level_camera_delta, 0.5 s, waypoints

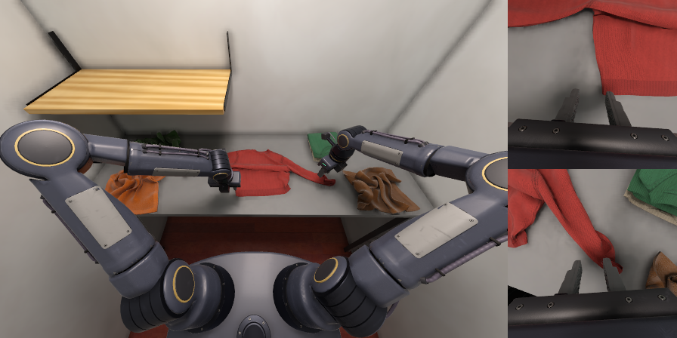R 303 584 436, -4 99 13, 86 -3 50, 33. L -103 596 368, 0 97 25, 100 0 -1, 41. Base. Head 0 52. Camera 1469, 0 79 61, 100 0 0

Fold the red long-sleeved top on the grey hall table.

R406507452511547506504 L500499501500500500500 B500500500 E501499
